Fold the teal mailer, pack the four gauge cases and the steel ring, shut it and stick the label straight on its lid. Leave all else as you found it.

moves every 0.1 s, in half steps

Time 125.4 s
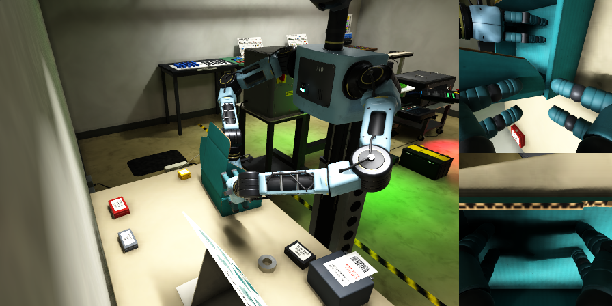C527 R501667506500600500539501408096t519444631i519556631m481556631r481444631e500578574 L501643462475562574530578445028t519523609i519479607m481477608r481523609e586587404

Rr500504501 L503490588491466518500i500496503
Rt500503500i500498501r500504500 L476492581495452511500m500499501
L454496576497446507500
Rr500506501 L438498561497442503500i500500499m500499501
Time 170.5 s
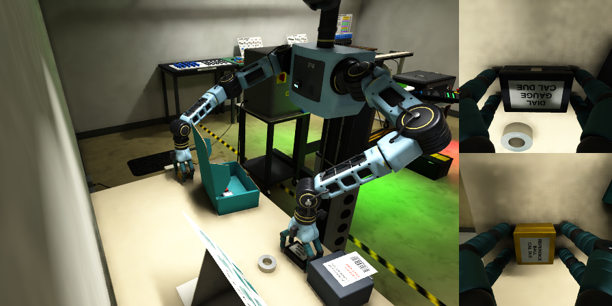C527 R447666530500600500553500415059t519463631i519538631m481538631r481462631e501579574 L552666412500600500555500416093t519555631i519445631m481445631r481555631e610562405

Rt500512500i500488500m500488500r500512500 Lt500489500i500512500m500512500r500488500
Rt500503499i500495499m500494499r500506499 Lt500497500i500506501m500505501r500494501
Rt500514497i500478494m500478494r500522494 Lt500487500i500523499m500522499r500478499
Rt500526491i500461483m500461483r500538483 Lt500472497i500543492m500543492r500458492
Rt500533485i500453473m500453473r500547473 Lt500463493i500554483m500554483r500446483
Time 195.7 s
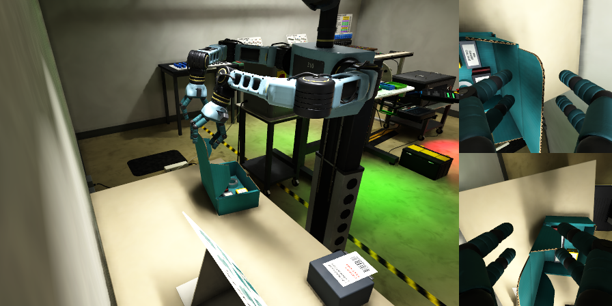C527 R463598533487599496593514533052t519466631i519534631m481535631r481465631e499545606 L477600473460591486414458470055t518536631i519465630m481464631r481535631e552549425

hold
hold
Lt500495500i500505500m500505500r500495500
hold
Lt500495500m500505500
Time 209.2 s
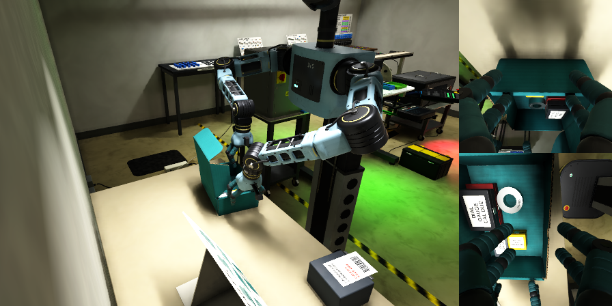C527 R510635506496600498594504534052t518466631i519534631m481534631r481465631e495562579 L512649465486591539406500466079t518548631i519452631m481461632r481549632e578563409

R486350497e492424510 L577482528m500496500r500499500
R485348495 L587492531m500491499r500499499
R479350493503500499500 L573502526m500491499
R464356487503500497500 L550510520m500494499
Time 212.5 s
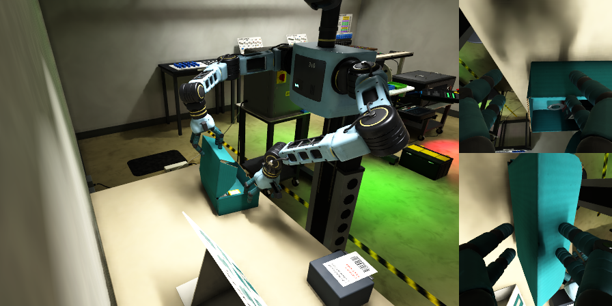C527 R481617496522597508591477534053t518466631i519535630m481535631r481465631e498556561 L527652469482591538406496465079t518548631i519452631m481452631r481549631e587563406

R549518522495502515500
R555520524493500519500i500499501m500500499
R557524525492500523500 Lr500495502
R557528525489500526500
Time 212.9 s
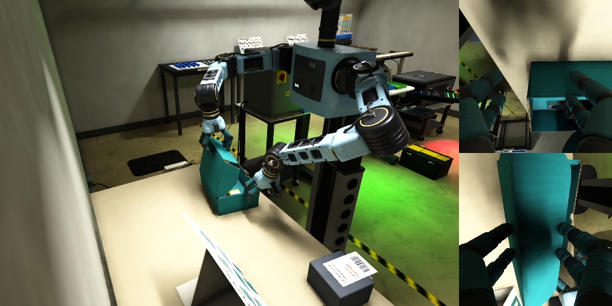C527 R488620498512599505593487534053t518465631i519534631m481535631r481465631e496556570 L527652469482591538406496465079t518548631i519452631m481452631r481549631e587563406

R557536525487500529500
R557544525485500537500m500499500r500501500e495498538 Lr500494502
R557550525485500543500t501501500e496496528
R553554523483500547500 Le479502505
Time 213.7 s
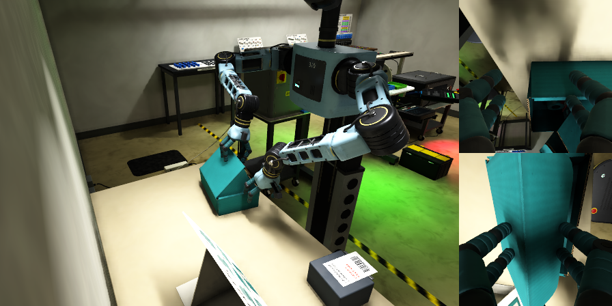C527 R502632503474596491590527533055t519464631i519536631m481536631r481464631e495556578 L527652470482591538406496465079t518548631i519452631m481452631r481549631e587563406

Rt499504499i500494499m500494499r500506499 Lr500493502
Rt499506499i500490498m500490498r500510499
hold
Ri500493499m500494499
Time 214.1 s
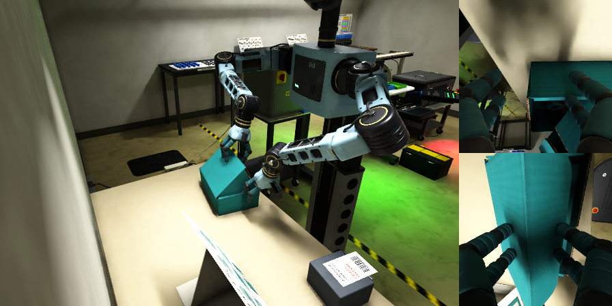C527 R502632503474596490590528533048t518467630i519531630m481531630r481467631e495557578 L527652469482590538406496465079t518548631i519452631m481452631r481548631e587563406

Ri500497500 Lr500493501
Rr500506499
R501504503499500502500t500501500i500499500m500500501r500503499
R510520508495500515500i500501500m500501500r500502499
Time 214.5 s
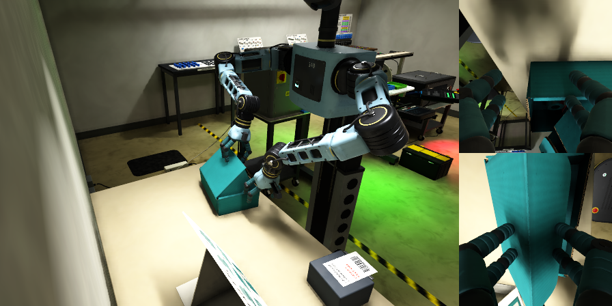C527 R502632503473596490590528532047t518468630i519531631m481531631r481468631e495557578 L526652469482591538406496465079t518548631i519452631m481452631r481548631e587563406

R521538512490500528500t500499500m500502500r500501500
R527550514487500536500i500502500r500499500 Lr500493502
R528550512487500538500m500502500
R522546510488500528500r500499500
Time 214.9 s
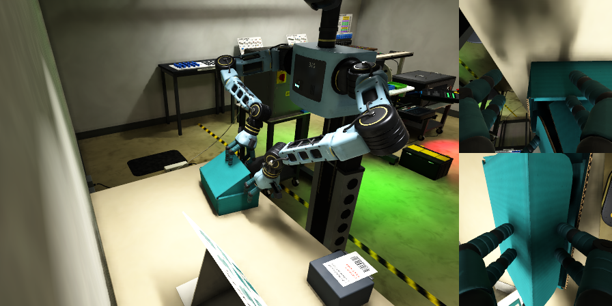C527 R506639505457589485584546530051t518466630i519533630m481533630r481467630e495560576 L527652470482591538406496465079t518548631i519452631m481452631r481549631e586563406

R517538506t500499501i500501501
R513528507497500501500
R511520506504500489500
R509514505508500477500r499500501 Lr500492503
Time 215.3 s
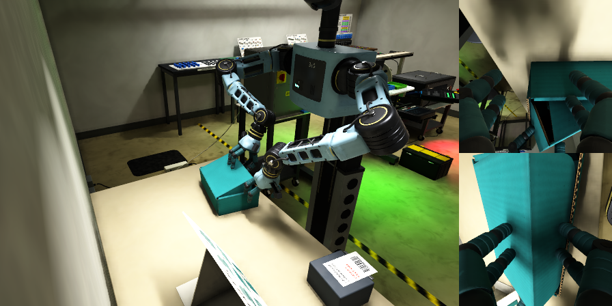C527 R508643506455588484583547530054t518465631i519535631m481534631r481465631e496564574 L527652469482591538406496465079t518548631i519452631m481452631r481549631e586563406

R507512505511500470500t500502499i500498499r499501500
R507514505512498466500t500505499i500494499m500494500r499506500
R505514504513500464500t500506499i500492499m500492500r499509499 Lr500492502
R505514504513500462500t500504500i500495500m500495500r499507500
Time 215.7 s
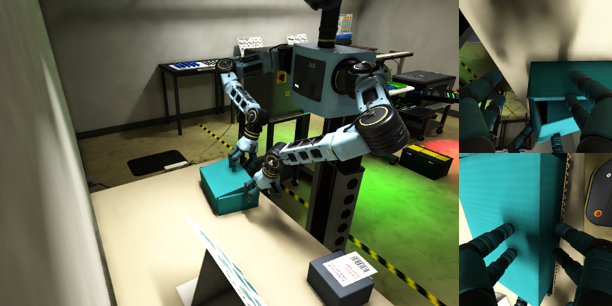C527 R509645506471595490590530532045t518468631i519529630m481529631r481468631e496564576 L526651469482590538406496465079t518548631i519452631m481452631r481548632e587563406

R505514504514500460500t500504500i500496500m500496500r499507500 L502516505
R505516504513500462500t501500500i500502500m500502500r500501500
R505516504510500467500t500499500i500503500m500503500
R505516504507500475500t500496500i500507500m500507500r500496500
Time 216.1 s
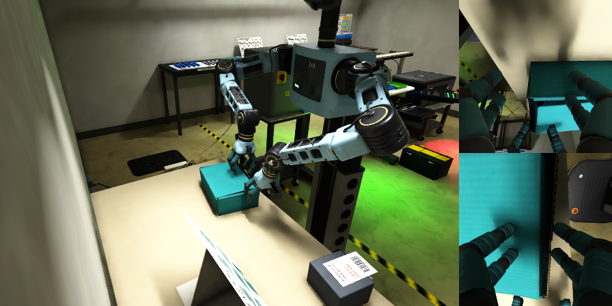C527 R511648507490599497594510534045t519469631i519529631m481530631r481468631e496565577 L526651469482590538406496465079t518548631i519452631m481452631r481548631e587563406

R507516505504500482500r500496500
R497498501499500504500 L499500502500500500500
Rt500498500r500498500
Lr500493501
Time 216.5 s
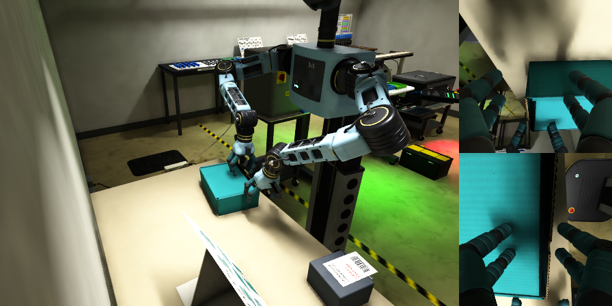C527 R510648507491600497594509534053t519465631i519534631m481534631r481465631e496566577 L526651469480590539407494465079t518548631i519452631m481452631r481546632e587563406

Rr500500501
Rt500500501r500501500 Lr500496500
R503498503
R503502503501500498500 L502504505499502496500r500497500
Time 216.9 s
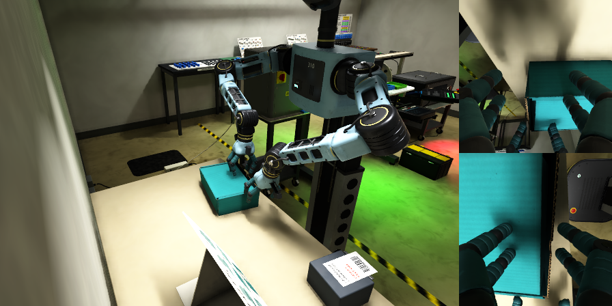C527 R510648507490599497594510534053t519465631i519534631m481534631r481465631e496565577 L526651469481590539406495465079t518548631i519452631m481452631r481546632e587563406

R507510505503500492500 L504512508500502489500r500497499
R511518504502500488500 L505518510498502487500r500498499
L505520510498502487500
L504518508
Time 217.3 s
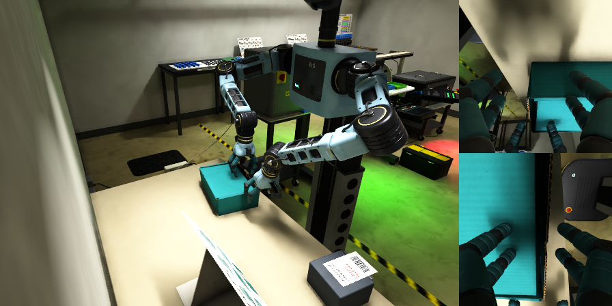C527 R512649507494600498594506534054t519464632i519534631m481534631r481466631e497566577 L527652470483591538406497465079t518548631i519452631m481452631r481549630e586563406

R501506503501500496500t500501499
Lr500495503
Rt500503499 Lr500494503
Rt500503500
R499500502 L502512505t500492500i500508500m500508500r500486502
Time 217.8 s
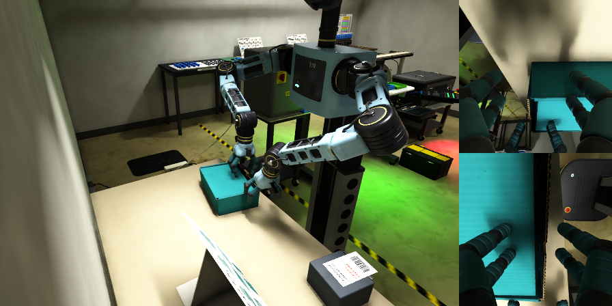C527 R512650507495600498594505534053t519465630i519534631m481534631r481465631e497567576 L527652470483591538406497465079t518548631i519452631m481452631r481549630e586563406

R497488503 L505496498t500488500i500512500m500512500r500484501
R494472504 L507480487494502494500t500488500i500512500m500512500r500485501
R481450510 L508466473485498507500t500488500i500512500m500512500r500485501
R467436520t500499500 L507460462471494528500t500488500i500512500m500512500r500487501
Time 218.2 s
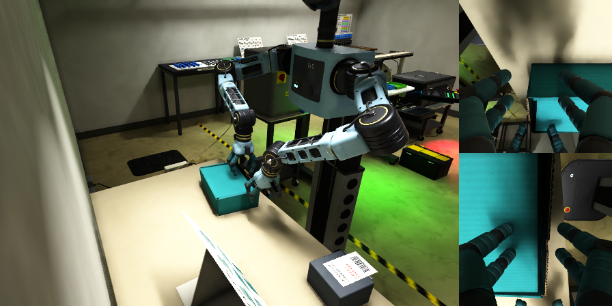C527 R511647507496600498594504534052t519467631i519534631m481534631r481466631e496565578 L527650468484592536406497466053t518534631i519465631m481464631r481537631e588562406

R437438533501500498500 L505468455458488547500t500488500i500512500m500512500r500488500
R408448544 L502482454450486557500i500512500m500512500r500488500
R386460551501500496500 L493492455447484564500t500495500i500505500m500506500r500493500
R375464553 L488496455446484568500t500496500i500505500m500505500r500495500
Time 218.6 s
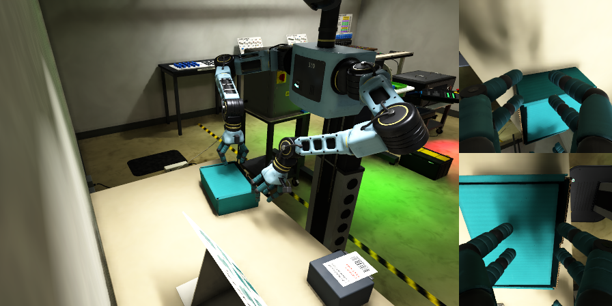C527 R499638513497600499594503534053t519466631i519534631m481534631r481466631e495560586 L527647459458590512413465465029t518523631i519477631m481477631r481524631e597562404

R372466554501500496500 L488496455447484570500t500498499i500503499m500503499r500497499
R379466552e501476534 L493496453447484572500t500491497i500514496m500514496r500487496
R398470548 L504496448447484572500t500499500i500501500m500501500r500498500
R421476537 L526498446450484569500t500501501r500500501e503550514
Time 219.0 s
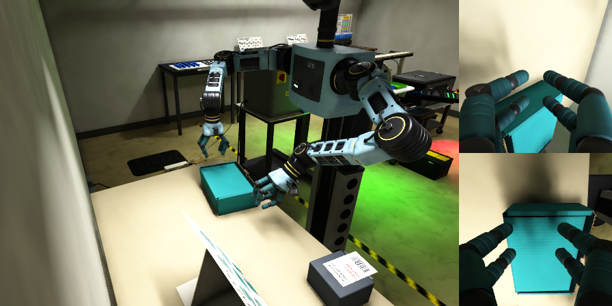C527 R480633521499600499594501534053t519466631i519534631m481534631r481466631e495556593 L525646450429569484436428474015t518516630i519485629m481485630r481516629e600568406

R451484525 L565502438460488558500
R474492512502500501500 L603504433472492543500
R492496506 L631506430483498530500
L646508429490500522500
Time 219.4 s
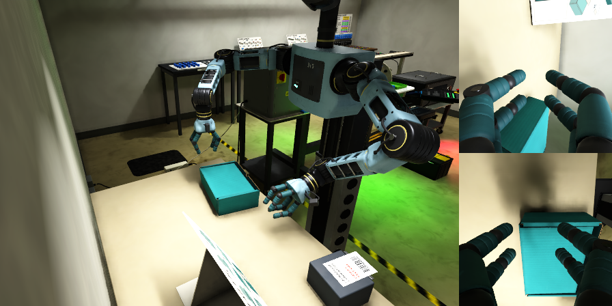C527 R473631523500600500594501534053t519466631i519534631m481534631r481466631e495555594 L536646440416544469459410485023t518520631i519480631m481480631r481520631e608570406

L651510429492500516500
L651510429493500513500
L651508429494500511500
L652508431497498509500
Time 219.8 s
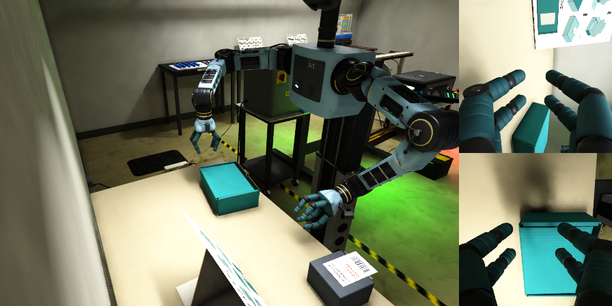C527 R474631523499600500594501534053t519466631i519534631m481534631r481466631e495555594 L559647428412536468466407489023t518520631i519480631m481480631r481520631e620563407

L653506434497496508500
L653504436498496506500
L653502440499494504500
L646502436497494501500
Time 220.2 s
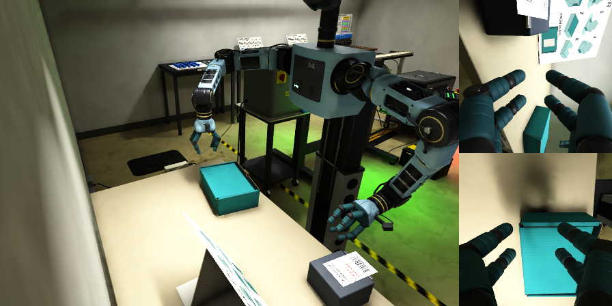C527 R474631523499600500594501534053t519466631i519534631m481534631r481466631e495555594 L579648419412533467469405489023t518520631i519480631m481480631r481520631e625560408

L628502421498494499500
L599502406498494499500
L564502400
L532502410
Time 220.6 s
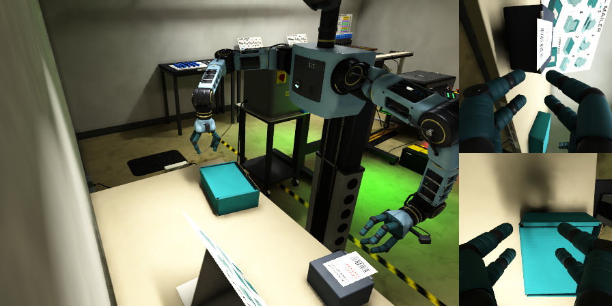C527 R474631523499600500594501534053t519466631i519534631m481534631r481466631e495555594 L598649406412532465470405488023t518520631i519480631m481480631r481520631e626560408

L511500438
L503500467
hold
hold
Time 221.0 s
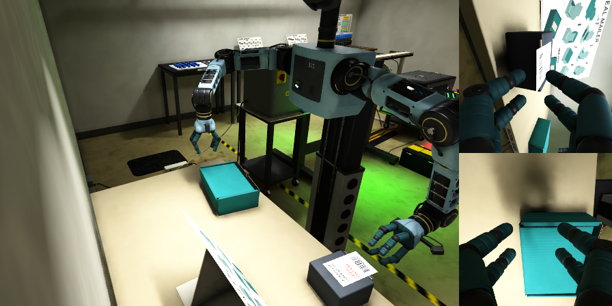C527 R474631523499600500594501534053t519466631i519534631m481534631r481466631e495555594 L601649396413532464470405488023t518520631i519480631m481480631r481520631e626559408

hold
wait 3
R503498503 L501498504
L500498506
hold
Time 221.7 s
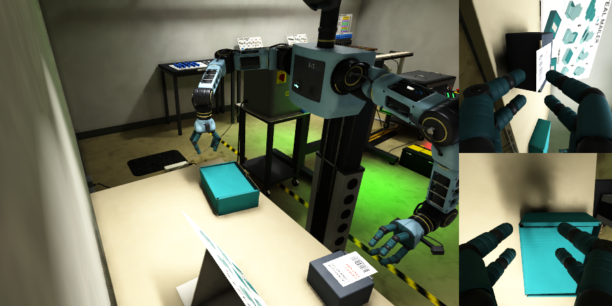C527 R474631523499600500594501534053t519466631i519534631m481534631r481466631e495555594 L601649396413532463470405488023t518520631i519480631m481480631r481520631e626559408

hold
L501500503
hold
hold
Rt500502500i500498500m500498500r500502500 L481504493
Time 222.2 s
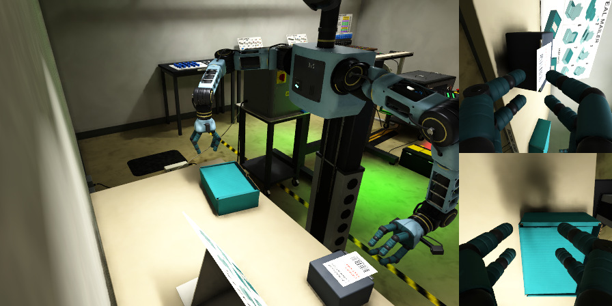C527 R474631523499600500594501534053t519466631i519534631m481534631r481466631e495555594 L601649396413532463470405488023t518520631i519480631m481480631r481520631e626559408

Rt500505500i500495500m500495500r500505500 L463508485
L451510478
Rt500505500i500495500m500495500r500505500 L449510477
Rt500505500i500496500m500496500r500505500 L454506481
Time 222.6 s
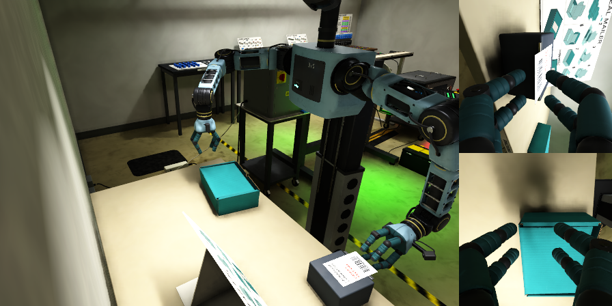C527 R474631523499600500594501534042t519471631i519529631m481529631r481471631e495555594 L593651393413532463470405489023t518520631i519480631m481480631r481520631e626559408

Ri500496500m500495500r500505500 L462502487
Rt500505500i500496500r500505500 L477500492
Rt500504500i500496500m500496500r500505500
Rt500504500i500496500m500496500r500505500
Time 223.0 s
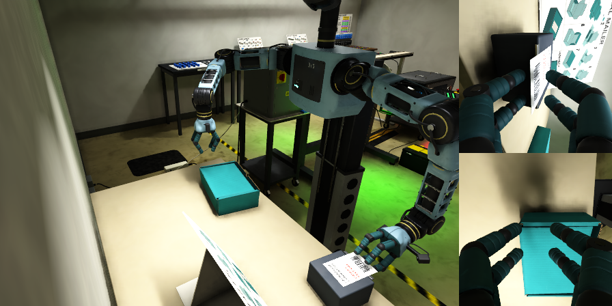C527 R474631523499600500594501534032t519477631i519525631m481525631r481476631e495555594 L589651391413532463470405488023t518520631i519480631m481480631r481520631e626558408

Rt500504500i500496500m500496500r500505500 L499498502
Rt500504500i500496500m500496500r500505500
Rt500504500i500496500m500496500r500505500
Rt500504500i500502500m500496500r500505500
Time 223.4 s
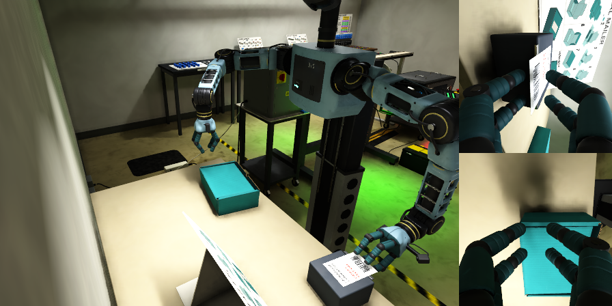C527 R474631523499600500594501534023t519482631i519520631m481520631r481482631e495555594 L589651391413532463470405488023t518520631i519480631m481480631r481520631e626558408

Rt500504500m500496500r500505500
Rt500504500m500496500r500505500
Rt500504500m500496500r500505500
Rt500504500m500496500r500505500
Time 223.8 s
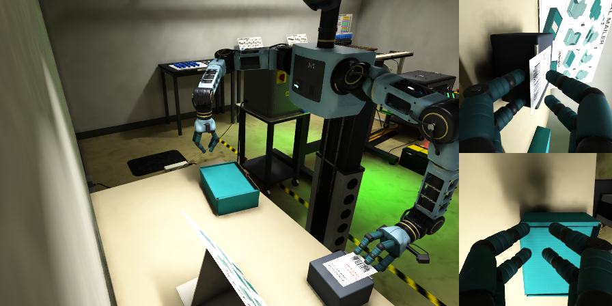C527 R474631523499600500594501534022t519486631i519524631m481516631r481487631e495555594 L589651391413532463470405488023t518520631i519480631m481480631r481520631e626558408

Rt500504500m500501500r500505500
Rt500504500r500505500
Rt500504500r500505500
Rt500504500r500505500
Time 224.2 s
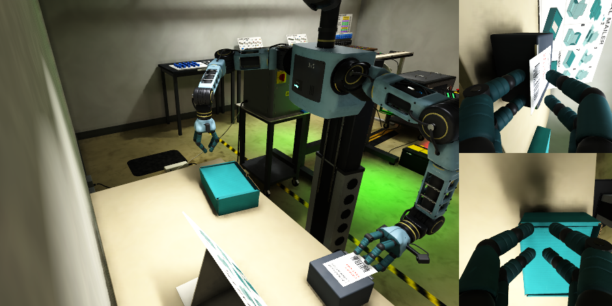C527 R474631523499600500594501534017t519491631i519524631m481517631r481493631e495555594 L589651391413532463470405488023t518520631i519480631m481480631r481520631e626558408

Rt500504500
Rt500502499i500496499m500496499r500504498
Rt500510495i500481494m500482493r500516491
Rt500502500i500496500m500496500r500500501 Lt500495500i500505500m500505500r500495500
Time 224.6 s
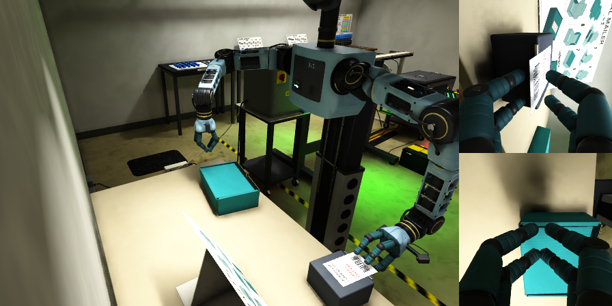C527 R474631523499600500594501534000t519498628i519515628m481512629r481500629e495555594 L589651391413532463470405488023t518519631i519480631m481480631r481520631e626558408

Rt500500502i500499502m500499502r500497502
Ri500501503m500499502 Lt500495500i500505500m500505500r500495500
Rm500497501 Lt500495500i500505500m500505500r500495500
Ri500496500m500495500 Lt500495500i500505500m500505500r500495500
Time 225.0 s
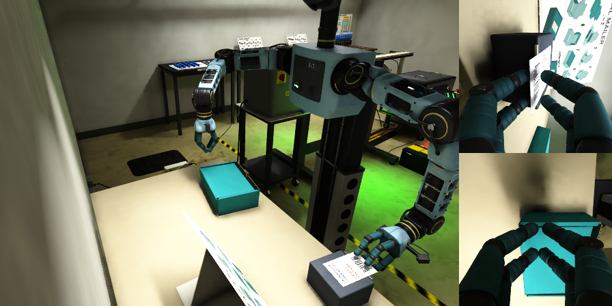C527 R474631523499600500594501534003t519496631i519515631m481511631r481496631e495555594 L589651391413532463470405488010t518513631i519486631m481486631r481514631e626558408

Ri500495500m500494500 Lt500495500i500505500m500505500r500495500
Ri500495500m500494500 Lt500495500i500505500m500505500r500495500
Ri500495500 Lt500495500i500505500m500505500r500495500
Ri500495500 Lt500495500i500505500m500505500r500495500
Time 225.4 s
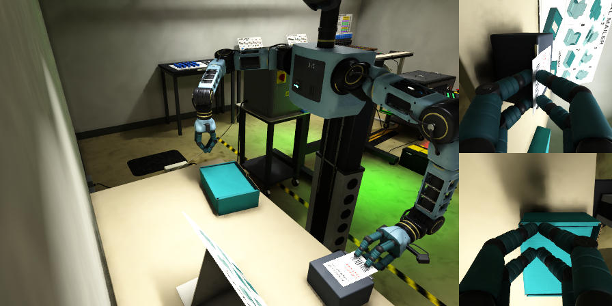C527 R474631523499600500594501534000t519496631i519510631m481508632r481494632e495555594 L589651391413532463470405488000t518507631i519492631m481492631r481508631e626558408

Ri500495500m500496499 Lt500499499i500501499m500502499r500499499
Ri500494500 Lt500497498i500506497m500506497r500495497
Rt500507497i500490496m500487494r500511495 Lt500494497i500510495m500509495r500491495
Rt500513493i500482490m500478488r500520489 Li500509496
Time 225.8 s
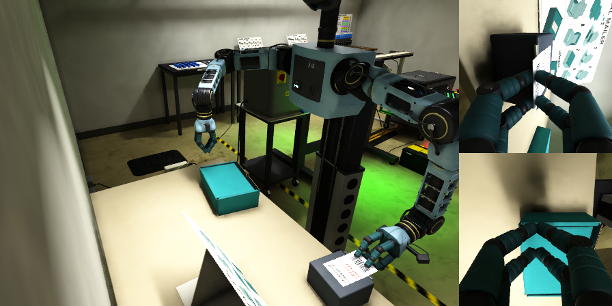C527 R474631523499600500594501534000t519496632i519507632m481506632r481494632e495555594 L589651391413532463470405489000t518506631i519493630m481494630r481507630e626558408

Rt500516490i500477485m500474484r500525485
Rt500519488i500473482m500470480r500529481 Lm500507497r500492497
Rt500525483i500464472m500462469r500538470
Rt500528478i500459463m500457460r500542461 L503494503
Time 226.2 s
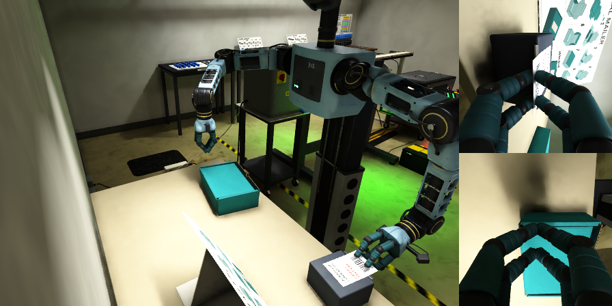C527 R474631523499600500594501534000t519498630i519507631m481505632r481496631e495555594 L589651391413532463470405489000t518506631i519493630m481494630r481506630e626558408

Rt500528479i500459464m500458461r500542462 L505486504
Rm500457460r500541461 L509472505
L512454508
R503498503 L517436510
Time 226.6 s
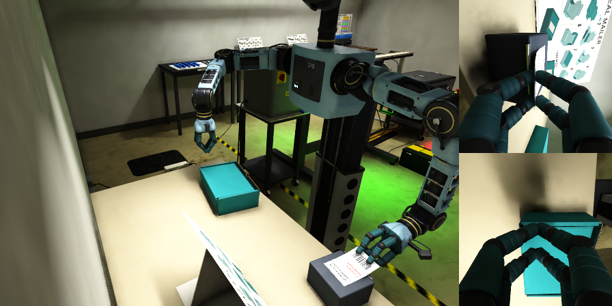C527 R474631523499600500594501534000t519498629i519507631m481505632r481496631e495555594 L590647392413533463470405488000t518506631i519493630m481494630r481506630e628555408

Rr500541462 L521420512
L517410517e534412523
L504404529e529406527
L477412545
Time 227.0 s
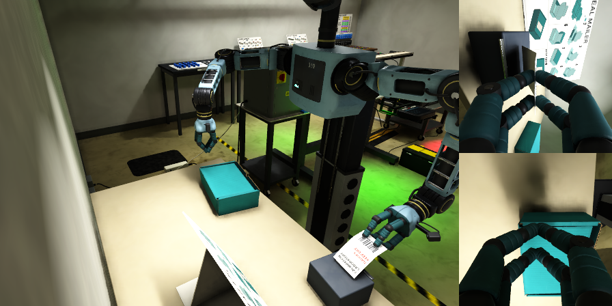C527 R474631523499600500594501534000t519498629i519507631m481505632r481496631e495555594 L592634394413533462469406488000t518506631i519493630m481494630r481506630e633541412

L437440564
L400470577
L378490586499504502500
L366500588
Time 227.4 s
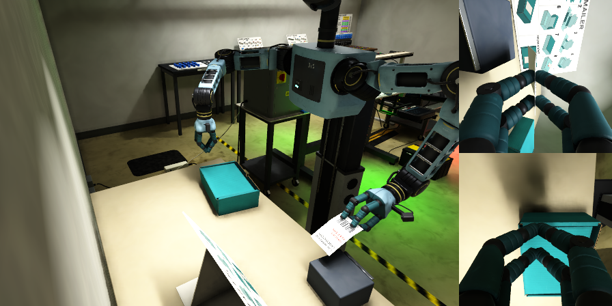C527 R474631523499600500594501534000t519498629i519507631m481505632r481496631e495555594 L577629406413532463470405489000t518506631i519493630m481494630r481506630e635535414

L364504589502504501500
L363504591
L364504594503504499500
L367504599
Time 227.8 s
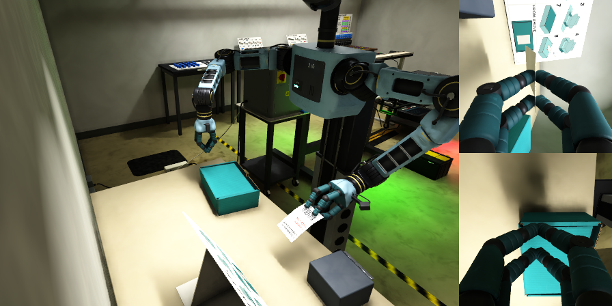C527 R474631523499600500594501534000t519498629i519507631m481505632r481496631e495555594 L556630419413532464470405488000t518506631i519493630m481494630r481506630e631545410

L372502603501504498500
L380502610
L389502620
L398502629501504498500e392620500
